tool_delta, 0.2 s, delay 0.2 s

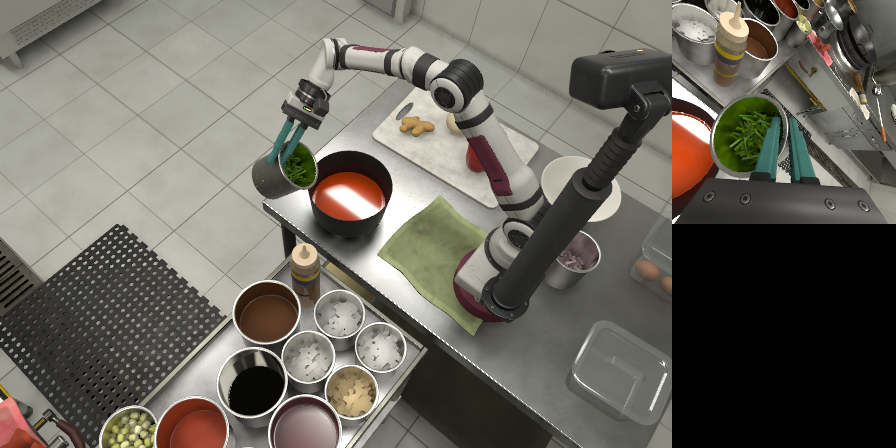R -100 924 690, -48 69 -55, -86 -49 14, 11. Camera 1156, 2 86 50, 100 -3 0

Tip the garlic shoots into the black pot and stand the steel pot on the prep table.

R486470473488509470489
